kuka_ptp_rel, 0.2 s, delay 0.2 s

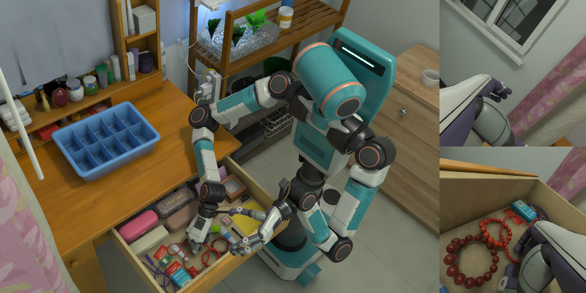R joints 50 39 -71 105 27 -56 55, 526 -60 630, -4 13 -99, 96 28 0, 8, tips 17 28 104, 18 67 105, 7 36 87, -9 32 79, -18 32 70. L joints 32 13 -18 138 -2 -82 103, 561 90 996, 70 -67 -26, -68 -73 4, 93, tips 15 10 122, 21 -103 119, 4 -105 123, -13 -106 119, -28 -102 98. Torso joints 273. Camera 1036 445 1994, -48 -46 -75, -75 66 8

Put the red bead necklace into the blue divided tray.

R: PTP_REL {A1 -0.01, A2 -0.04, A3 -0.01, A4 -0.06, A5 -0.03, A6 0.02, A7 0.01}
R: GRIP(3.4)
R: SET_thumb({thumb_x 0.7, thumb_y 5.0, thumb_z -0.2})
R: SET_index({index_x 0.9, index_y -3.5, index_z 0.0})
